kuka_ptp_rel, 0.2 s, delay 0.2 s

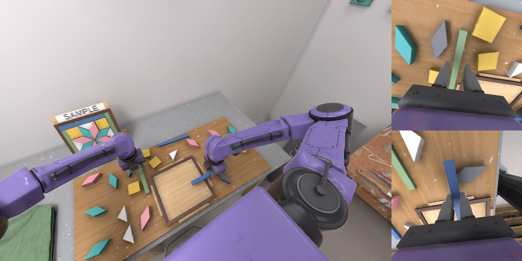R joints 90 79 59 138 -92 -82 1, 314 -264 69, 1 -1 -100, -100 8 -1, 18. L joints 91 13 64 79 -62 -76 -98, 514 22 66, 0 0 -100, -7 -100 0, 34. Torso joints 808. Base. Camera 115 -42 719, 53 -34 -77, -54 -84 0

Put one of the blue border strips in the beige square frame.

R: PTP_REL {A1 -3.81, A2 -8.70, A3 1.55, A4 0.51, A5 -2.25, A6 -1.64, A7 10.64}
R: GRIP(0.3)
L: PTP_REL {A1 -0.09, A2 -0.04, A3 -0.02, A4 -0.09, A5 -0.06, A6 0.06, A7 -0.04}
